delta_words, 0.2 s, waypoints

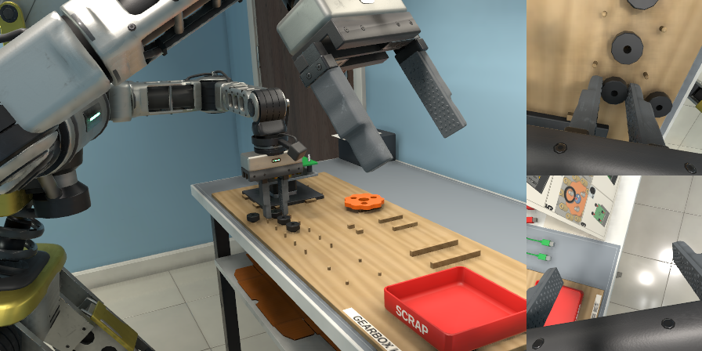R 108 89 403, 41 83 -38, -68 0 -73, 110. L -5 353 1004, 0 100 0, -93 0 -37, 25. Base. Camera 378, -2 27 96, 100 8 0

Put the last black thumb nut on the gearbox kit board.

R right 0 tipaway 0 L right 0 open 11 B500500500
